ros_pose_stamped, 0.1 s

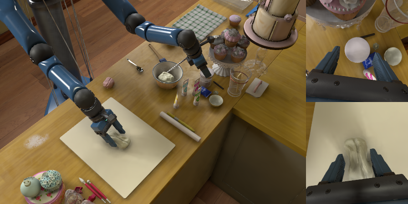R 821 -9 954, 45 31 -84, 56 -83 0, 59. L 721 492 1019, 12 46 -88, 97 -25 0, 76. Camera 1437 -197 1995, -53 31 -79, 49 87 1
right_pose: {position: {x: 0.8214, y: -0.0088, z: 0.9540}, orientation: {x: -0.917, y: -0.282, z: -0.271, w: 0.084}}
right_gripper: {position: 0.0592}
left_pose: {position: {x: 0.7209, y: 0.4924, z: 1.0190}, orientation: {x: -0.767, y: -0.593, z: -0.196, w: 0.150}}
left_gripper: {position: 0.0760}

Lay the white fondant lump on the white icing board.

right_pose: {position: {x: 0.8208, y: -0.0095, z: 0.9624}, orientation: {x: -0.916, y: -0.282, z: -0.271, w: 0.084}}
right_gripper: {position: 0.0840}
left_pose: {position: {x: 0.7236, y: 0.5015, z: 1.0021}, orientation: {x: -0.766, y: -0.593, z: -0.198, w: 0.149}}
